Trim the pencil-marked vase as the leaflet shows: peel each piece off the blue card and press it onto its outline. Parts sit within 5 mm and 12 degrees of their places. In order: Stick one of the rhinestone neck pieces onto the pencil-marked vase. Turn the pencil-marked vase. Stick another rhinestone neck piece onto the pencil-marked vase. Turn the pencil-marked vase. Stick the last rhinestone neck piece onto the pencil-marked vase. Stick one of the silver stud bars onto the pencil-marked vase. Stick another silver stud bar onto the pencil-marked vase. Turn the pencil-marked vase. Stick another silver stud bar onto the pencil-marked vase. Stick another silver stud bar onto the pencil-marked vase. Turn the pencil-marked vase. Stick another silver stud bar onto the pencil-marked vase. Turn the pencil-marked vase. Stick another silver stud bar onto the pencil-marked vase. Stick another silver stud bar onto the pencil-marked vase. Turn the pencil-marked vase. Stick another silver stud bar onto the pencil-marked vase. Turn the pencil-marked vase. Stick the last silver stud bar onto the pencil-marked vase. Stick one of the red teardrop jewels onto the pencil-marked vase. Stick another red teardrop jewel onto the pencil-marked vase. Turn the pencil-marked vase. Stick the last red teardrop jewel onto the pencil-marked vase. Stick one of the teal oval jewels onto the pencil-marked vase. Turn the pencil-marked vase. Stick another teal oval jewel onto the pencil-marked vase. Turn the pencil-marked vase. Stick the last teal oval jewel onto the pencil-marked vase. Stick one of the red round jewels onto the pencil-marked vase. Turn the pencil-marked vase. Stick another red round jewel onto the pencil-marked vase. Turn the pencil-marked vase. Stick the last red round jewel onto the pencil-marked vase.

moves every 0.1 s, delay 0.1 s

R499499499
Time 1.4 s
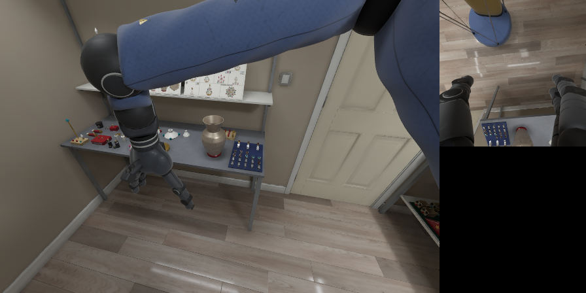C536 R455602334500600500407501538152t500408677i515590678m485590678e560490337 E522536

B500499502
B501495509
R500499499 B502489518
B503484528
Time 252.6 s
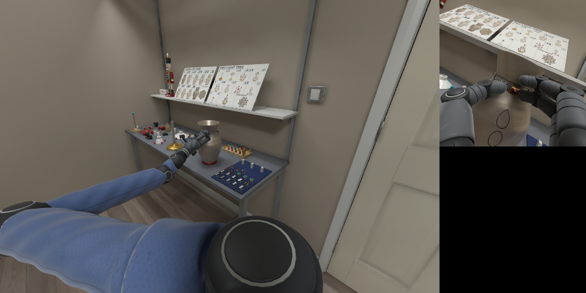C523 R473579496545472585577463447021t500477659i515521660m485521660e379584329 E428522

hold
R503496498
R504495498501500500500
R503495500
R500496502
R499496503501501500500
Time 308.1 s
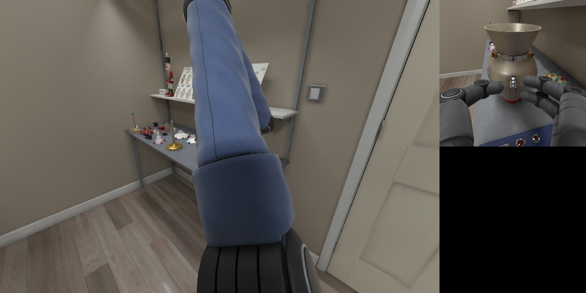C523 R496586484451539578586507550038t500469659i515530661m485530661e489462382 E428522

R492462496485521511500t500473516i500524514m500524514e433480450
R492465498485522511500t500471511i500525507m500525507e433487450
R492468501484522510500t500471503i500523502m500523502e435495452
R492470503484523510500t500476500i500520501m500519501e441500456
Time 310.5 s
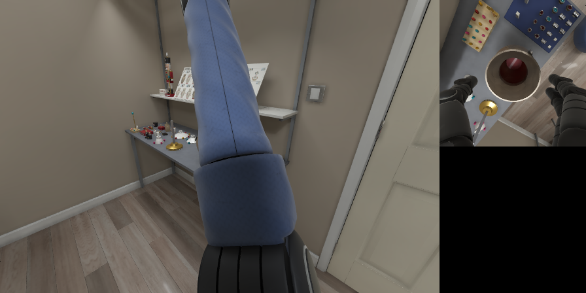C523 R480558508501600501476501403143t500416677i515582678m485582678e489460380 E428522

hold
R501498499
R501499499
R503508500
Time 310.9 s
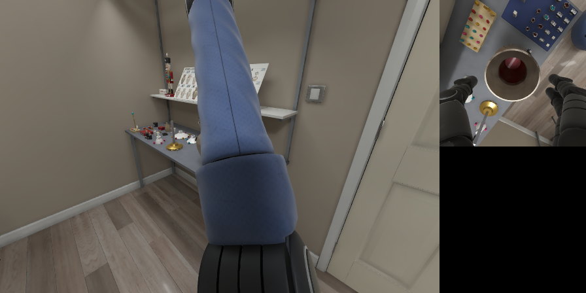C523 R480558509500600500475500403143t500416677i515582678m485582678e491461382 E428522

R504519500
R503523499
R501518499
R501509498
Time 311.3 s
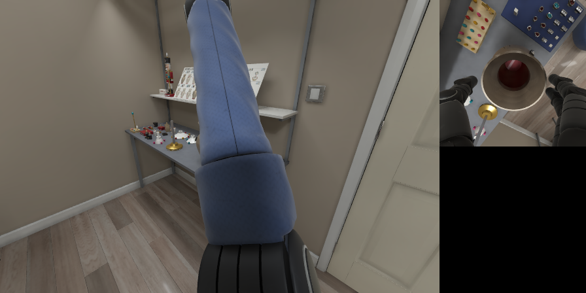C523 R481565509500600500475500403143t500416677i515582678m485582678e490462383 E428522

R501502498
R501498498501500501500
hold
hold
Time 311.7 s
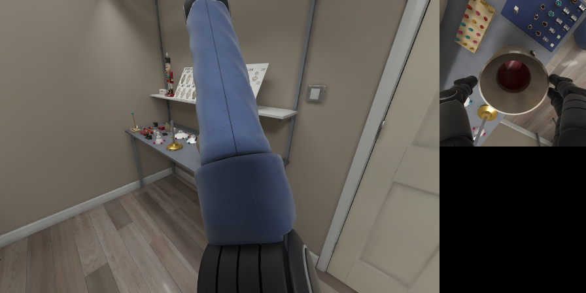C523 R481567509500600501475500403143t500416677i515582678m485582678e490463384 E428522

Rt500503500i500498500m500498500
R500499499t500512500i500489500m500490500
Rt500512500i500488500m500489500
Rt500509500i500489500m500490500
Rt500505500i500496500m500497500
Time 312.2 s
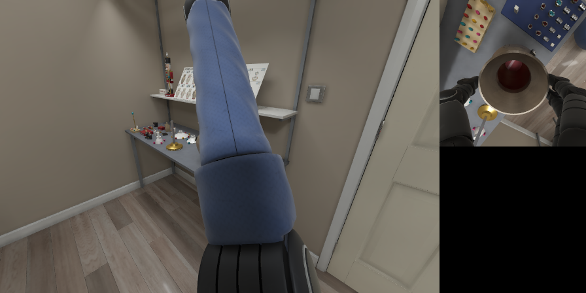C523 R481567509500600501475500403122t500427677i515572678m485572679e490463384 E428522

Rt500497501
Rt500503502i500494501m500495501
Rt500511503i500489502m500490502
Rt500513502
R500497498499500500500t500516501i500487501m500488501
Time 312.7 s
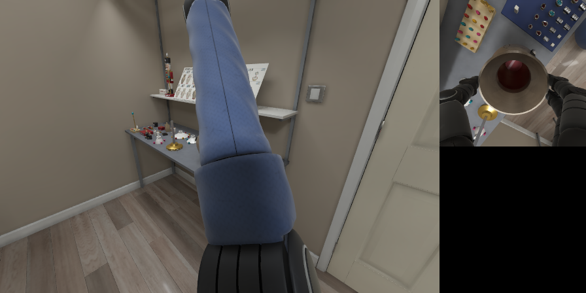C523 R481567509500600501475501403121t500426678i515570678m485570679e490463384 E428522

R499496498
R499495498
R500494498499500500500
R499492497
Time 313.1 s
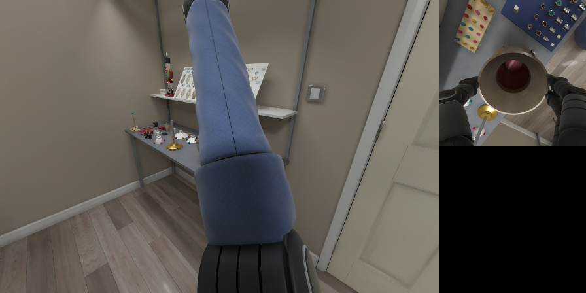C523 R481567508500600501475500403120t500426677i515569678m485569679e489463383 E428522

R498491496
R497491495500495500500
R497493495500489500500
R498492496500481500500
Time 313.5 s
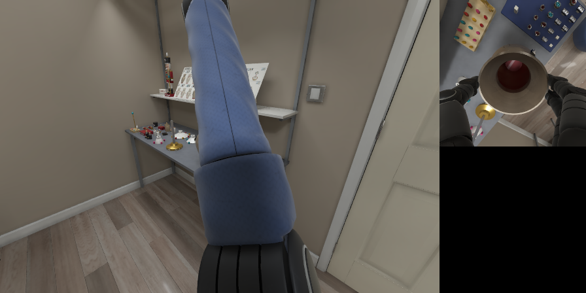C523 R480566507500600500479500402120t500426677i515569678m485569679e489462382 E428522

R500493497500473500500
R501494498500464500500
R501495498499458500500
R501495499499455500500
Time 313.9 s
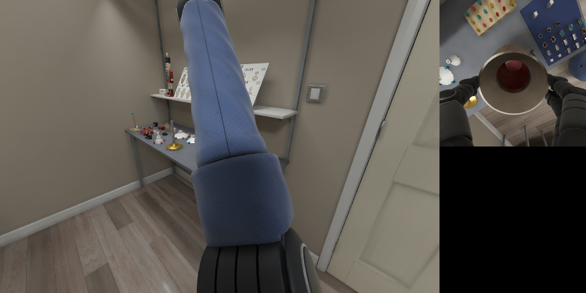C523 R479565507500600500523500403120t500426677i515569678m485569679e486463383 E428522

R501496499500454500500
R501495498500454500500
R500495497500454500500
R501495498499454500500
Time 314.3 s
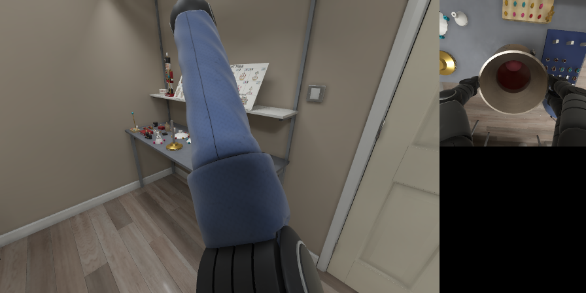C523 R479565507501600500579500438120t500426677i515569678m485569679e480468386 E428522

R501496498499454500500e500519517
R502496498499455501500e500520515
R501496498500455501500e499520516
R501496498500459500500e504514512
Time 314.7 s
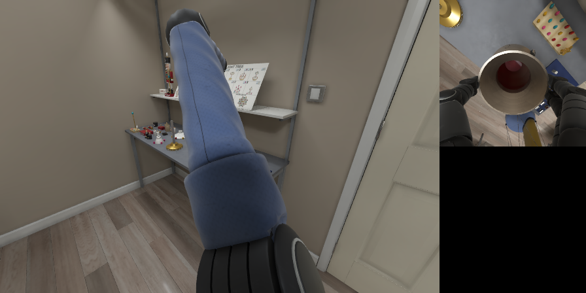C523 R480565507500600500600500500120t500426677i515569678m485569679e476473389 E428522

R501496498499465500500e511506507
R501495498499474500500e512505506
R501495498500482500500e507507508
R499497496500491500500e502509507
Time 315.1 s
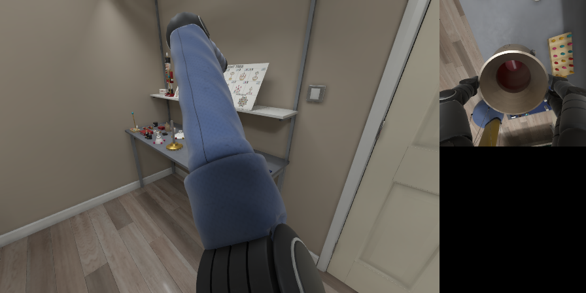C523 R480565507500600500589500546120t500426677i515569678m485569679e475474390 E428522

R497497495500497500500e501506505
R498498495e502506505
R499497497e504506506
R501497498e506507507
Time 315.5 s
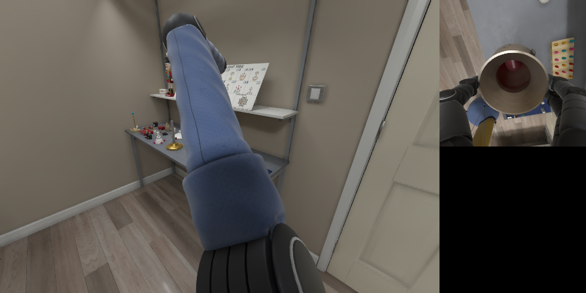C523 R479566506500600500586500551120t500426677i515569678m485569679e473475390 E428522

R501497498e506506507
R501497498e506507507
R500497498e506507507
Re506507507
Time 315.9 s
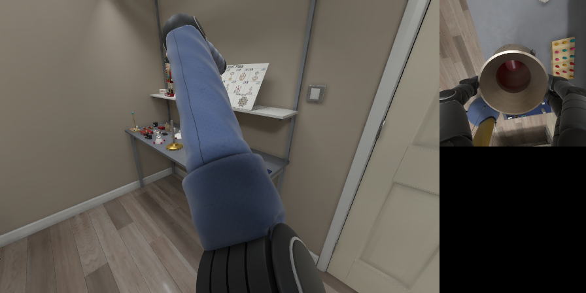C523 R479567506500600500586500550120t500426677i515569678m485569679e473475390 E428522

R501497498
hold
hold
R501495498
hold
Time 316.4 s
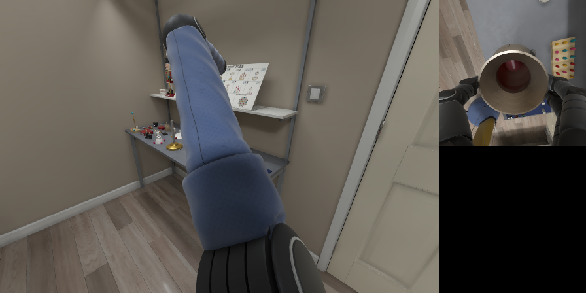C523 R479567506500600500586500550120t500426677i515569678m485569679e473475390 E428522

hold
hold
R501499498t500510502i500491501m500492501
Rt500503500i500497500m500498500e506504506
R501499498t500499500i500501500m500501500
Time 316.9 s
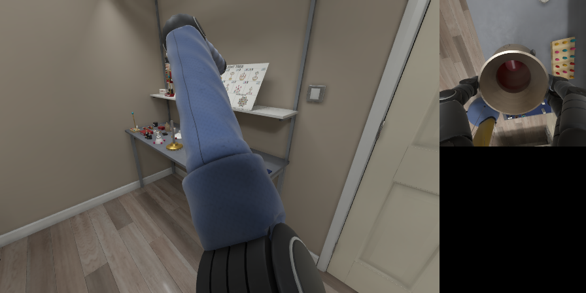C523 R479567506500600500586500550121t500426677i515569678m485569679e473475390 E428522

R501498499t500498500i500502500m500502500e509502504
R501492499t500497500i500503500m500503500e511501503
R501484498t500496500i500505500m500504500
R500475498t500494500i500510500m500509500
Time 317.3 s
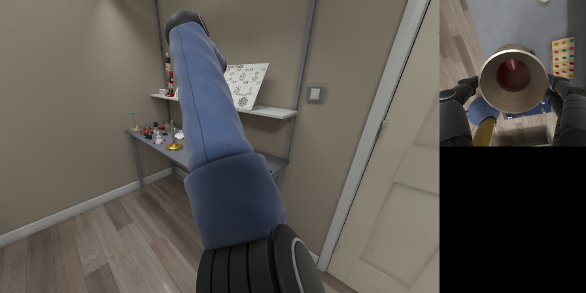C523 R479567506500600499586500550126t500423677i515572678m485572679e475473389 E428522

R500471498i500509500m500510500
R500480498t500498500m500507499
R501492499500499500500i500500501m500501500
Ri500498500m500498500
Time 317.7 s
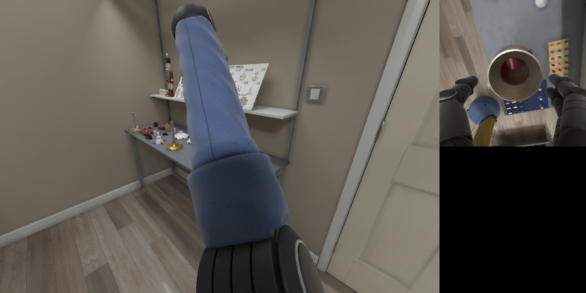C523 R478557506500600500586500550143t500418677i515583678m485583678e480470389 E428522

hold
R502497496500501500500t500505500i500497500m500496500
R509492487498504501500t500511500i500490500m500489500
R518489477495509501500t500510500i500488500m500489500
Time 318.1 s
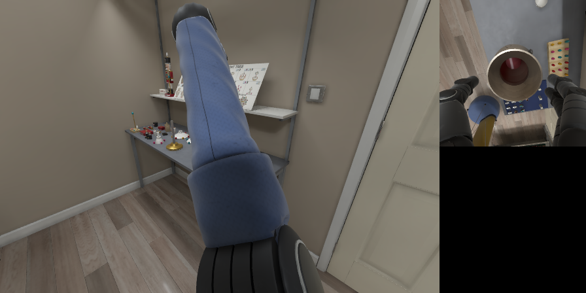C523 R479557506500600499587500550136t500421677i515580678m485579678e480470388 E428522

R526497461492516501500t500507500i500489500m500489500
R527510449490523501500t500505500i500489500m500489500
R520527445491526500500t500505500i500488500m500489500
R515540448494526498500t500506500i500488500m500489500e475492483
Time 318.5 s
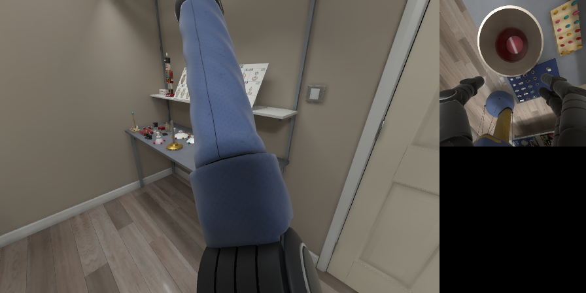C523 R489559489496599489596507526110t500431677i515564678m485564678e485462382 E428522

R511549452496525496500t500507500i500488500m500489500e462499486
R511551455498525495500t500508500i500488500m500488500e459505489
R512552457500525495500t500508500i500488495m500488496
R513553458502525496500t500509499i500488489m500488490
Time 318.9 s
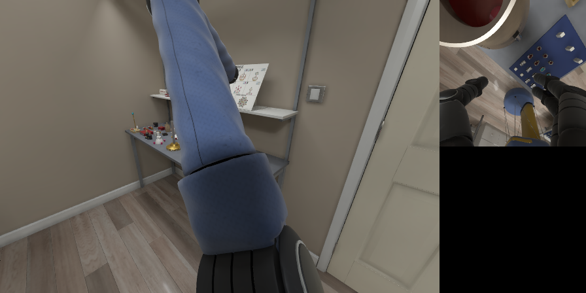C523 R493580470496599486599502489088t500440677i515549678m485550678e471459374 E428522

R515553458503525496500t500509499i500487483m500487483
R517553459504525495500t500509499i500489487m500489486e468514497
R519552459506526495500t500512491i500490493m500490492e472514499
R521550461506526496500t500512487i500490498m500490498e477514501
